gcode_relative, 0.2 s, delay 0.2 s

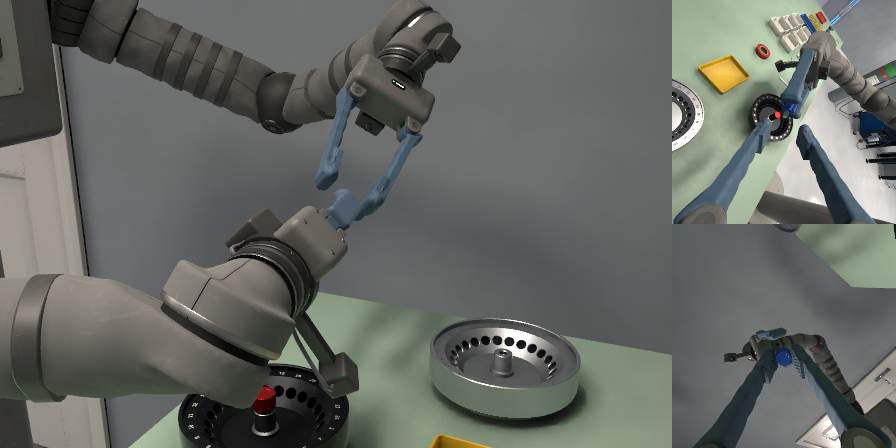R 604 -16 214, -11 99 0, -71 -8 -69, 20. L 593 53 227, 0 -82 -57, -76 -37 53, 38. Camera 851 -579 407, -38 87 -31, 92 40 0

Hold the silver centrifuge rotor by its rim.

T1 G91 G1 X9.0 Y2.1 Z-6.7 A-8.4 B-0.7 C0.3 S0.0
T2 G91 G1 X7.2 Y6.8 Z-12.3 A7.0 B-4.9 C-0.3 S37.5
